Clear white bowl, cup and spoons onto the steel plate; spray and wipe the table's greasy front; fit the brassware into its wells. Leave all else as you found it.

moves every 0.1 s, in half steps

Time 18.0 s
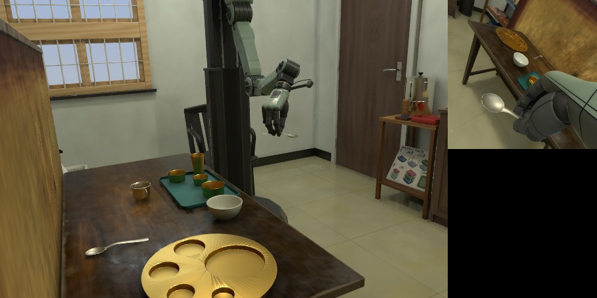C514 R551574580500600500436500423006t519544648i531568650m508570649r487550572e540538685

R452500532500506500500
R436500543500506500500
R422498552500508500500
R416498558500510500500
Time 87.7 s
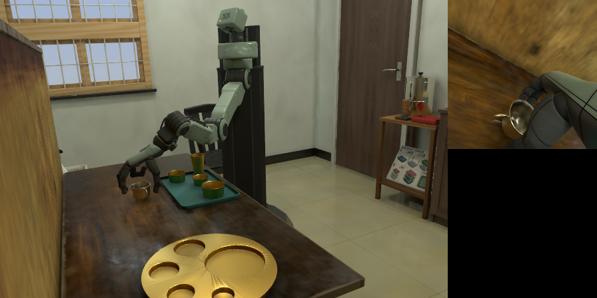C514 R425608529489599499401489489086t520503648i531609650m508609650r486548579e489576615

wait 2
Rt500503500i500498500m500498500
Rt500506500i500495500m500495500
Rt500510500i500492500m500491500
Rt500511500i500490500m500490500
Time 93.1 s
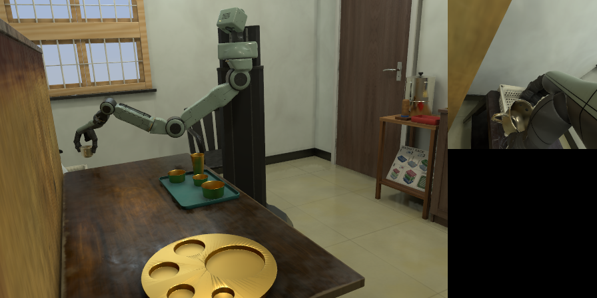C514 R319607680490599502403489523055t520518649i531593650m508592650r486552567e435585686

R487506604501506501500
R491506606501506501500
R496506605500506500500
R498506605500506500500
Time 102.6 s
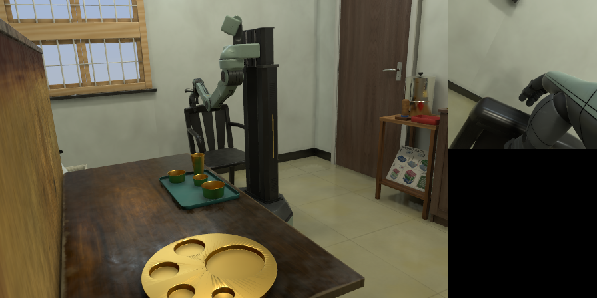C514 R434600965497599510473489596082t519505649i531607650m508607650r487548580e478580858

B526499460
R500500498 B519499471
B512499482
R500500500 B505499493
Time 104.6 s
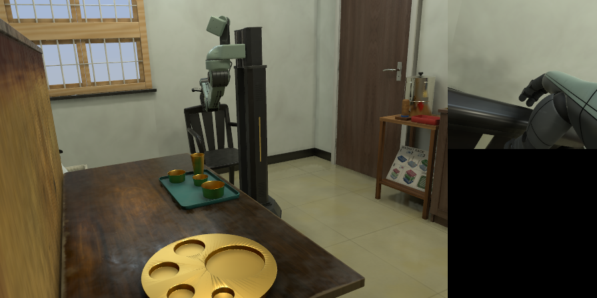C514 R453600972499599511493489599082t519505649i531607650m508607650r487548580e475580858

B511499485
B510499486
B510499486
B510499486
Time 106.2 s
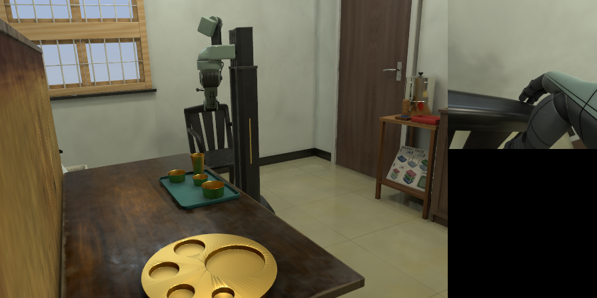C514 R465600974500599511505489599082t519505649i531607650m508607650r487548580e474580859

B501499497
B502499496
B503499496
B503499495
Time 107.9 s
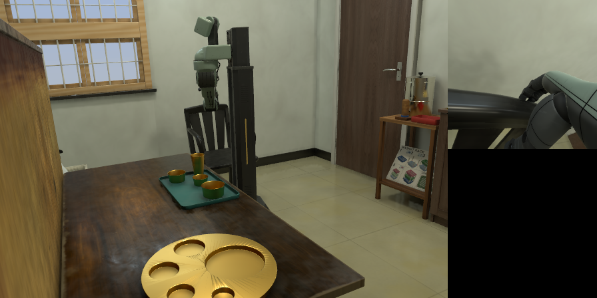C514 R470600975501599511510489599082t519505649i531607650m508607650r487548580e473580859

hold
hold
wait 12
E509497
E530491
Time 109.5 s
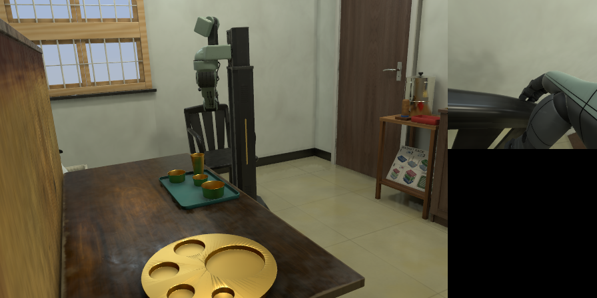C514 R471600975501599511510489599082t519505649i531607650m508607650r487548580e473580859

E559483
E590474
E617465
E638459
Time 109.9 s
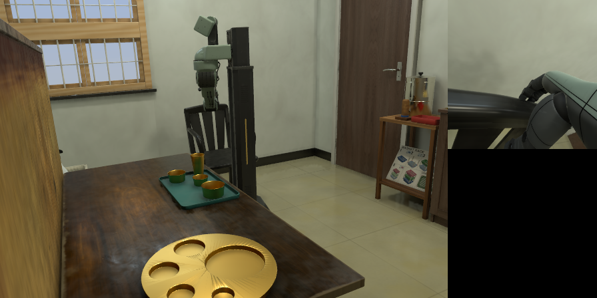C514 R471600975501599511510489599082t519505649i531607650m508607650r487548580e473580859

E651455
E656454
E652455
E638459
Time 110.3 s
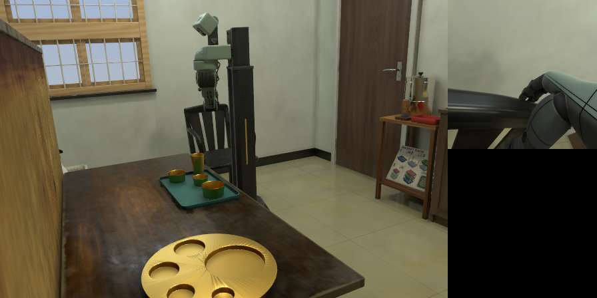C514 R471600975501599511510489599082t519505649i531607650m508607650r487548580e473580859

E617465
E589474
E556484
hold
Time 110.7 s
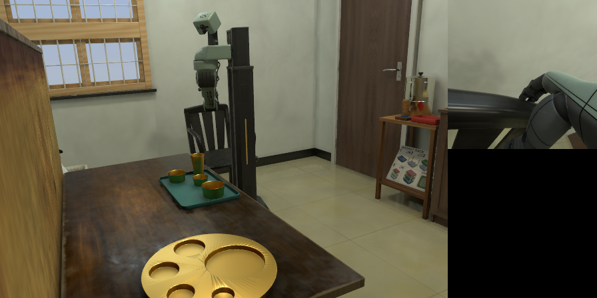C514 R471600975501599511510489599082t519505649i531607650m508607650r487548580e473580859

hold
hold
hold
hold
hold
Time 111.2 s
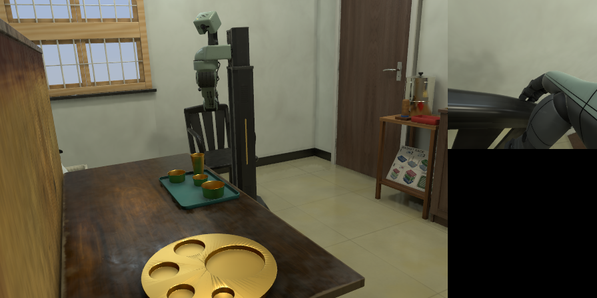C514 R471600975501599511510489599082t519505649i531607650m508607650r487548580e473580859

R486500497500498500500i500501500
R467498493500494500500t500504500i500497500m500496500
R443498490500490500500t500507500i500494500m500492500
R422498487499488498500t500510500i500490500m500490500
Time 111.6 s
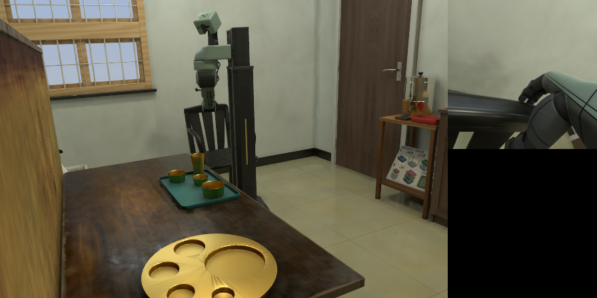C514 R461600973500599511505489599073t519510649i531602650m508601650r487548580e470581859

R408498484499486498500t500511500i500489500m500489500
R399498480500484500500t500510500i500489500m500489500
R396498477500482500500t500504500i500489500m500489500
R393496479500482500500t503498500i500489500m500489500
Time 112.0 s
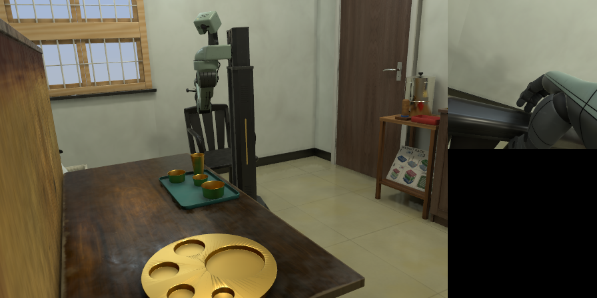C514 R440599968500599510492490599058t513511649i531588650m508588650r487548580e461583857

R389496480500484500500t506499500i500489500m500489500
R388496478500484500500t507501500i500493499m500494499
R391496476501484502500t507504501i500498499m500499499
R391494476501484502500t508516501i499497499m500498498r500500499
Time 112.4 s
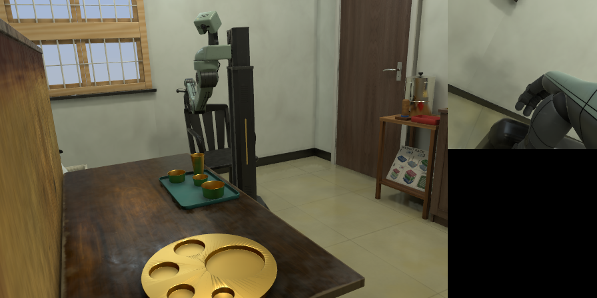C514 R418599962500599510479490597063t510498647i531580649m508580649r487548580e451583854

R387496474501484502500t510530500i499492498m500492497r500500497
R384496473501484502500t511545497i498486496m499486495r500500496
R382494470501484502500t515549496i498487496m499488495r500500496
R397500463499484498500t506534492i499489497m499489497r500500496
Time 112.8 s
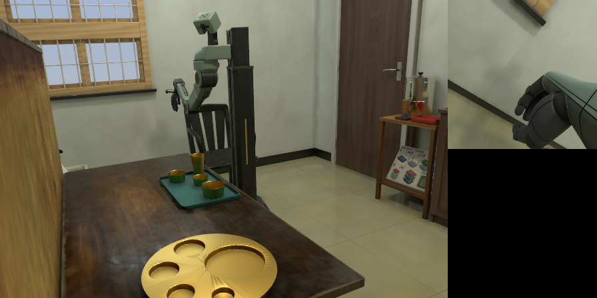C514 R393599955500600510466491593006t520541644i529566646m507566644r487548575e441581852

R406496454500484500500t503518495m500494499r500500497
R408494450501484502500t499485505i502513505m501513506r500500505
R407498449500482500500t498484507m501515506
R410500447500482500500t499487505
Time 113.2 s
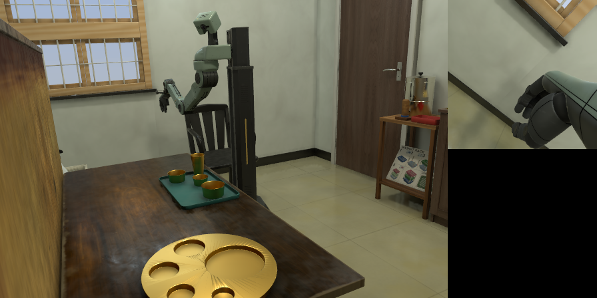C514 R372598944499599510454491588022t519535648i531576650m508576649r487548579e431581847

R411496441500482500500
R412496438500482500500
R413496437500484500500
R415498436500484500500
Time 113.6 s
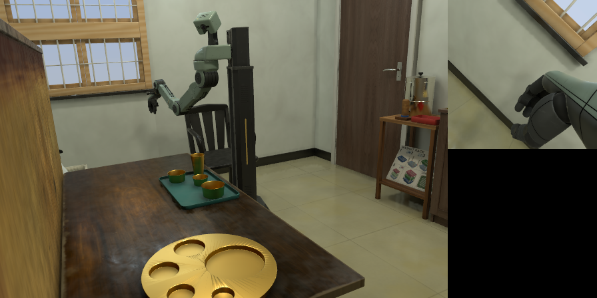C514 R352597930498599510443490581024t520535648i531577650m508577650r487548579e423581842

R418498434500482500500
R421498430500482500500
R423496426499484498500
R425498425499484498500
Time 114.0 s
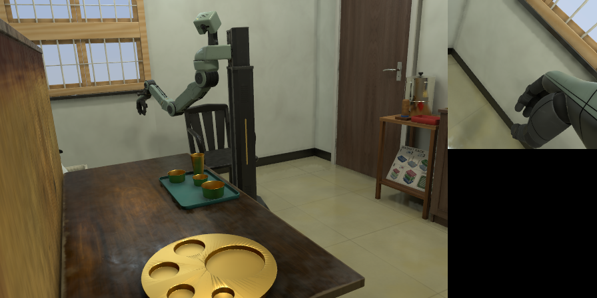C514 R335597914498599510432491573024t520535648i531577650m508577650r487548579e414581835

R426496424500482500500
R430498422498482501500
R431498421500482500500
R432498418500482500500
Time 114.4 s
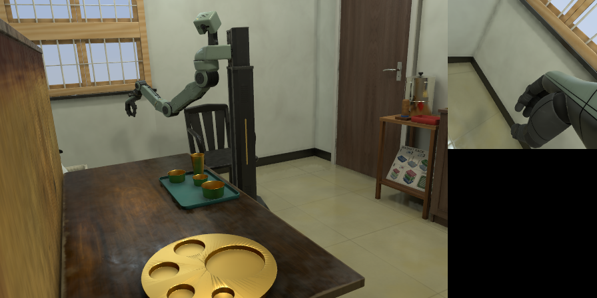C514 R319596896497599510423491563024t520535648i531577650m508577650r487548579e407581828

R437496415500484500500
R440496412500484500500
R442498411500482500500
R444498410500482500500
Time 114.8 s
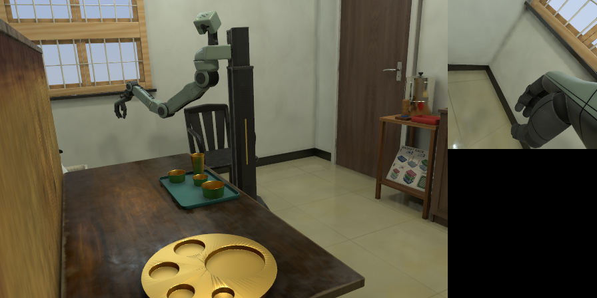C514 R305596877496599510415491552024t520535648i531577650m508577650r487548579e401581819

R447496408499482498500
R449496407499482498500
R452498405500482500500
R454498404500482500500
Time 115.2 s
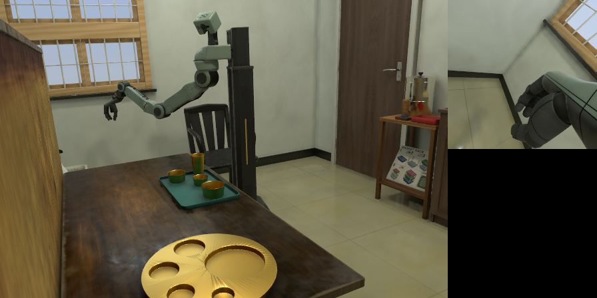C514 R294595855496599509409492540024t520535648i531577650m508577650r487548579e395580811

R458496403500484500500
R461496401500484500500
R465498399500482500500
R466496400500482500500
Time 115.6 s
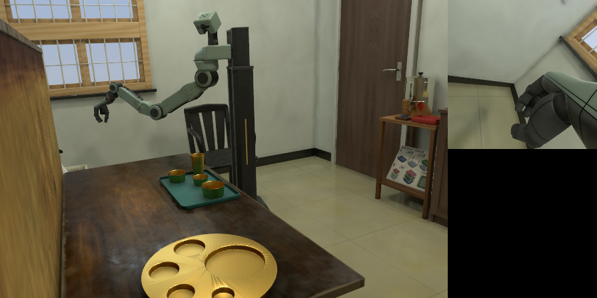C514 R285595833495599509404492527024t520535648i531577650m508577650r487548579e391580801

R470496400500482500500
R474496398500482500500
R475498397500484500500
R478498397500484500500
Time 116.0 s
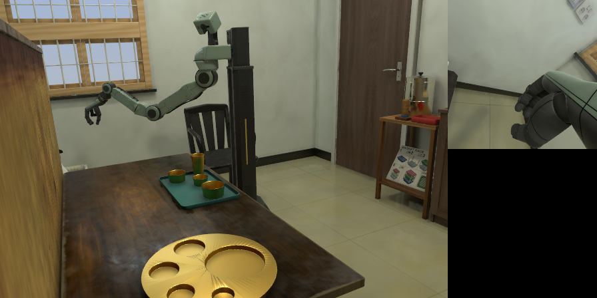C514 R280594810494599509401493515024t520535648i531577650m508577650r487548579e388580791

R482498397500482500500
R486496395500482500500
R489496392500482500500
R491496396500482500500
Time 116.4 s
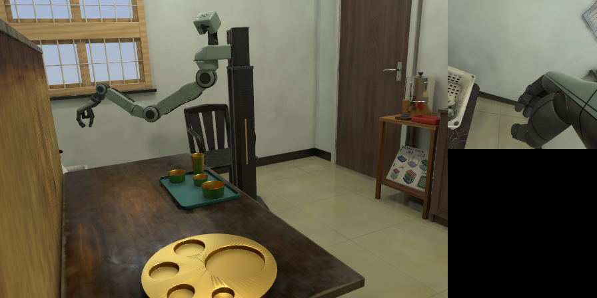C514 R277593786493599509400493501024t520535648i531577650m508577650r487548579e386579780

R496498395499482498500
R497498394499484498500
R500498395500484500500
R505496394500482500500
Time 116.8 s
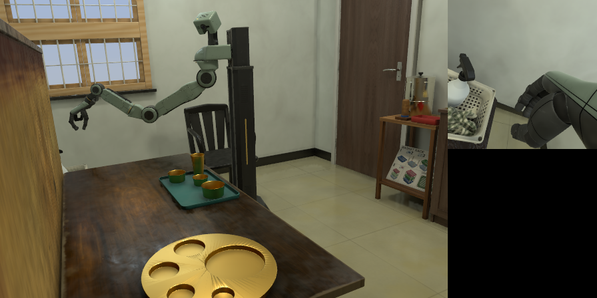C514 R276593763492599508401493488024t520535648i531577650m508577650r487548579e385579770

R509498394500482500500
R511496392500482500500
R515498395502482499500
R516498396500482500500
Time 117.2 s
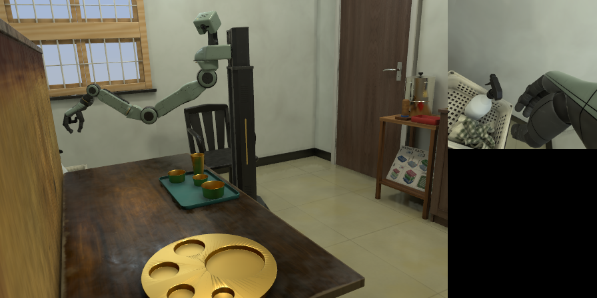C514 R279592739492599508404494474024t520535648i531577650m508577650r487548579e386578759

R520498396500482500500
R523496396500482500500
R526496397500484500500
R528498398500484500500
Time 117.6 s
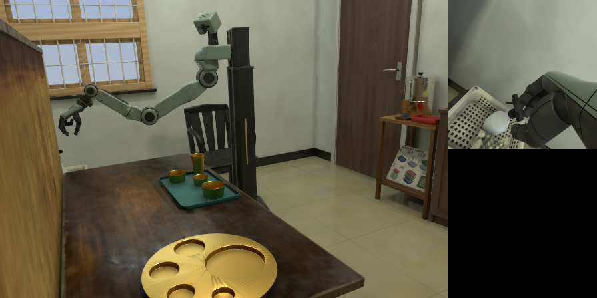C514 R284592716490599508408494461024t520535648i531577650m508577650r487548579e388578749

R534498399500482500500
R537498399500482500500
R538498401499482498500
R542498403501482497500
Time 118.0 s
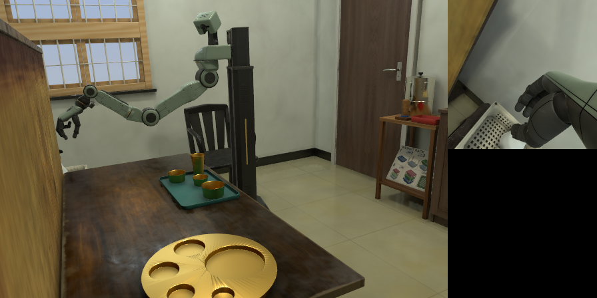C514 R293591693490599507414495449024t520535648i531577650m508577650r487548579e391578738

R545496404502482499500
R547496404500482500500
R549498408500482500500
R552498411500484500500
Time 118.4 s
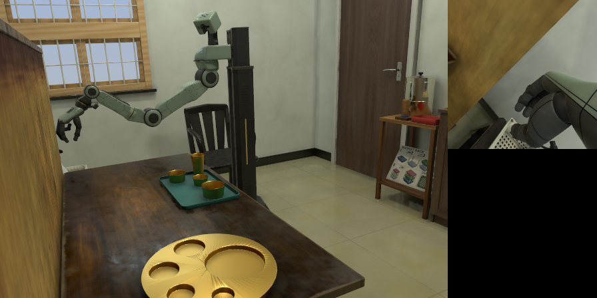C514 R303591672489599507422496438024t520535648i531577650m508577650r487548579e395577728

R556496411500484500500
R559496411500482500500
R561498414500482500500
R562498416500482500500
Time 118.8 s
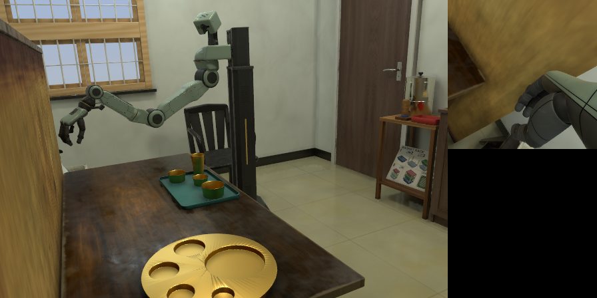C514 R317590652488599506431496428024t520535648i531577650m508577650r487548579e401577719

R566496418500482500500
R569496419500482500500
R572498420500482500500
R568498429500484500500
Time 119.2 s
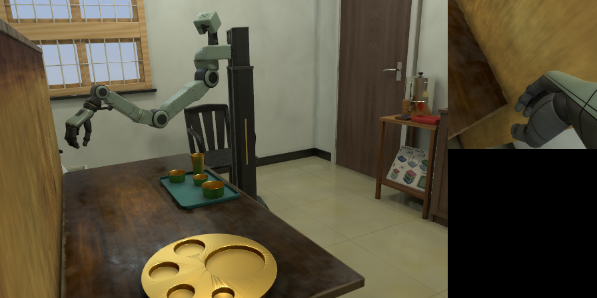C514 R332590634487599505442496419024t520535648i531577650m508577650r487548579e407577711

R542498458
R513498487
hold
hold
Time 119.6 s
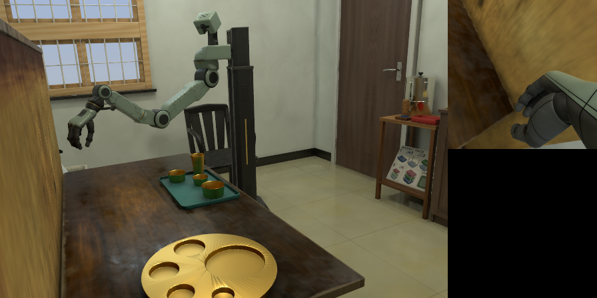C514 R336589631487599504443496418024t520535648i531577650m508577650r487548579e410576708

R535498470500492500500
R569498438500484500500
R584498428503482501500
R582498432503482501500
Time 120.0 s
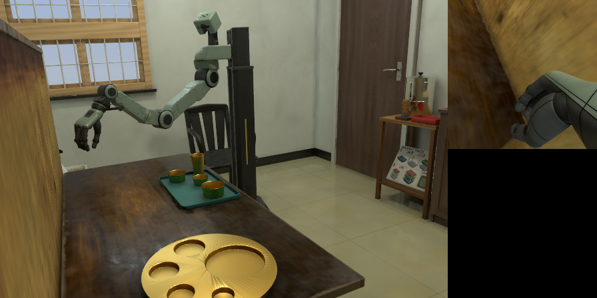C514 R350589618486599504453497412024t520535648i531577650m508577650r487548579e415576703

R584496435500482500500
R586496439500482500500
R590498441500482500500
R591498442500482500500
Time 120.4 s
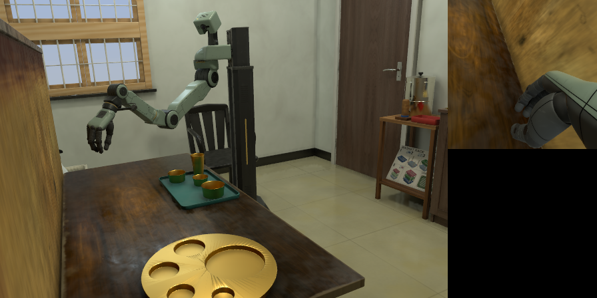C514 R370589604485599502466497406024t520535648i531577650m508577650r487548579e423576696

R592498447500482500500
R591496450500482500500
R594498453502482499500
R597498455502482499500
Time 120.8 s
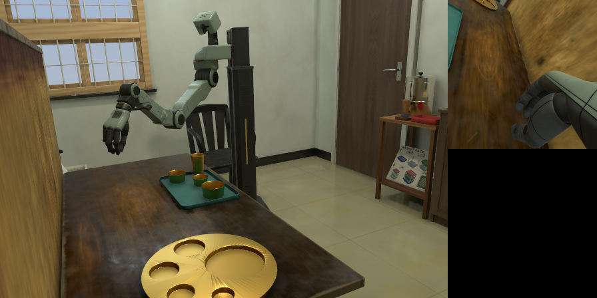C514 R391588593485599501479498402024t520535648i531577650m508577650r487548579e433575690

R598498457500482500500
R599496461500482500500
R598496464500482500500
R599496469500482500500
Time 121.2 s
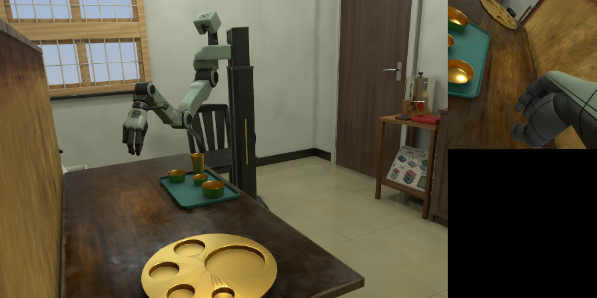C514 R413587585484599499493498400024t520535648i531577650m508577650r487548579e443575685

R601498472500482500500
R602498474500484500500
R603498475500484500500
R604496480500482500500
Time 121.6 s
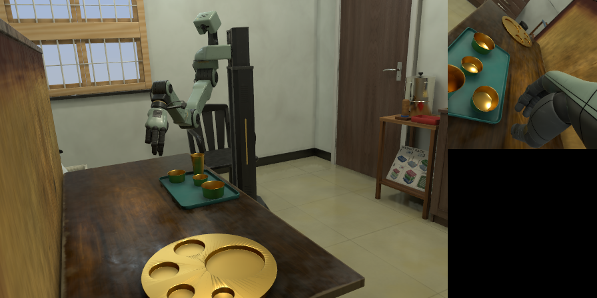C514 R436587579484599498506499400024t520535648i531577650m508577650r487548579e453575682

R604496484500482500500
R604498487500482500500
R605498489502482499500
R605496493502482499500
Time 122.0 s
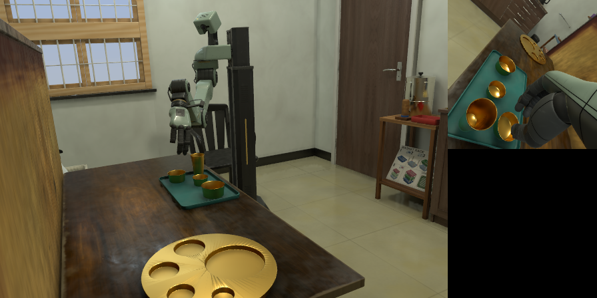C514 R460586576484599496520499402024t520535648i531577650m508577650r487548579e464574680

R607496495500482500500
R606496497500482500500
R605496500500482500500
R605500500500482500500
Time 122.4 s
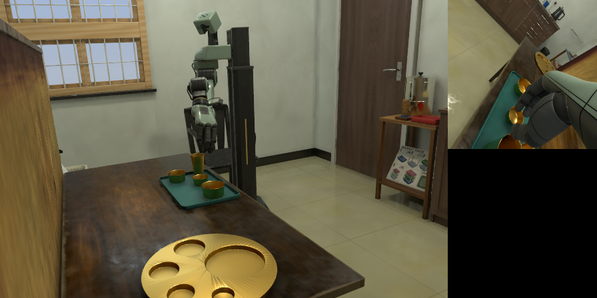C514 R484586575484598494533500406024t520535648i531577650m508577650r487548579e475573679

R597510501500484500500
R582522501500486500500
R553546501
R524562501499496498500
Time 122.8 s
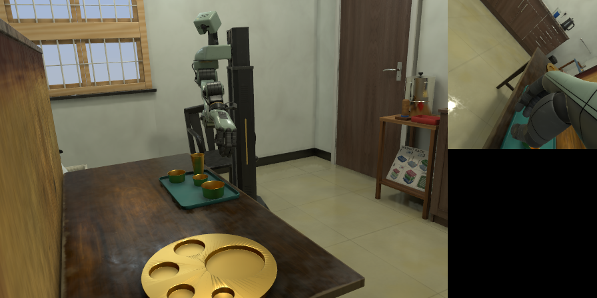C514 R499593575484598493541500409024t520535648i531577650m508577650r487548579e483575680

R508558502
R501538502
R500518500500500500500
hold
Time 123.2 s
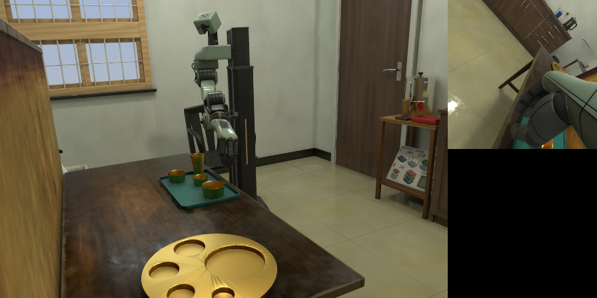C514 R499601575484598493542500409024t520535648i531577650m508577650r487548579e483579683

hold
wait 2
R497514499
R496532498
R494546499
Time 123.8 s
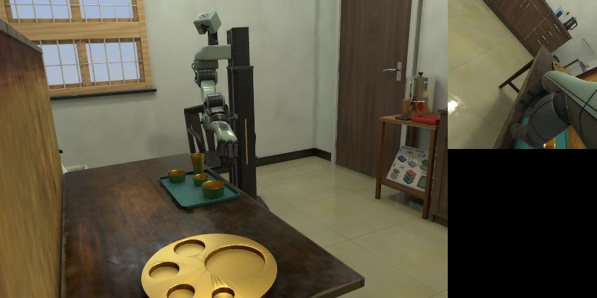C514 R499604575484598493542500409024t520535648i531577650m508577650r487548579e483580683

R492552498
R485542495
R480522492
R476510489
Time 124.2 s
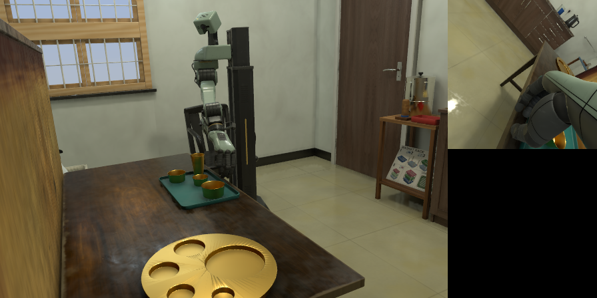C514 R496613574484599493542500409024t520535648i531577650m508577650r487548579e481583685

R472502487
R471500488
R471498488
R472500487
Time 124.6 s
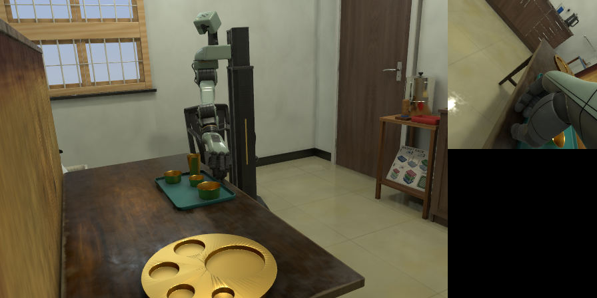C514 R490613571484599493542500409024t520535648i531577650m508577650r487548579e478581683

R472500487
R471498488
R471498488m500501500
R472500487
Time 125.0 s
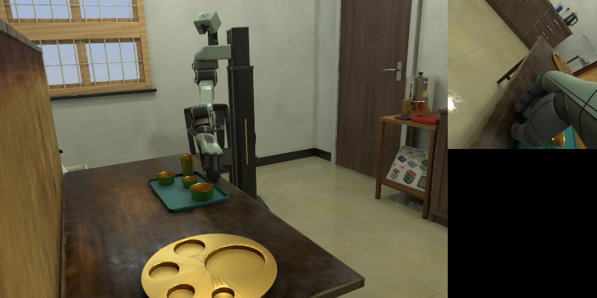C514 R484613568484598493542500409024t520535648i531577650m508578650r487548579e475577681

R472500487
R471498488
R471500488
R471500488
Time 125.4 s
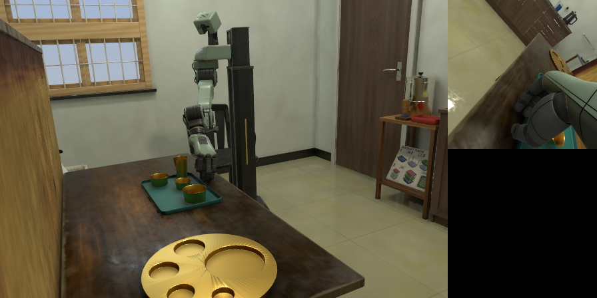C514 R477613565484598493542500409024t520535648i531577650m508578650r487548579e472573679

R472498487
R478498488m500500501
R486494493
R501482502
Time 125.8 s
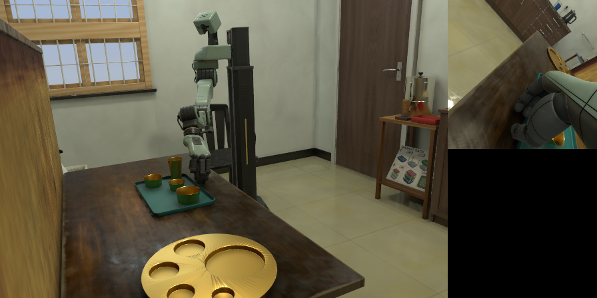C514 R473612563484599493542500409024t520535648i531577650m508578650r487548579e469569677

R517468511m500499500
R521448510
R517432508
R513422506
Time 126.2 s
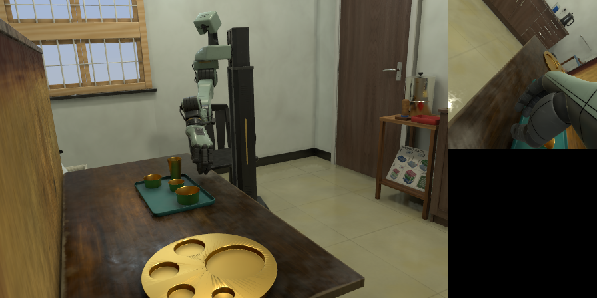C514 R476602565484598492542500409024t520535648i531577650m508578650r487548579e471569677

R512424507
R509440503
R507462503
R503482501
